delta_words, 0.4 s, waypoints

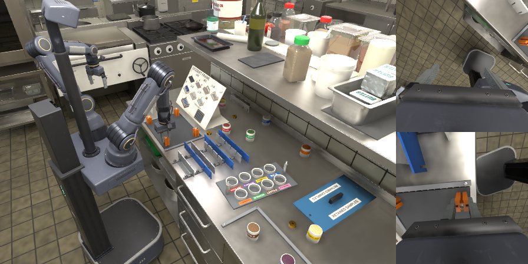R -191 954 1241, -1 100 0, -87 -1 -49, 27. L -637 755 1559, 0 100 0, 88 0 -48, 110. Base. Camera 1009, 0 59 81, 100 0 0

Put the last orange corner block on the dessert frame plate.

R down 9 tipaway 0 open 15 L right 0 tipaway 0 B500500500
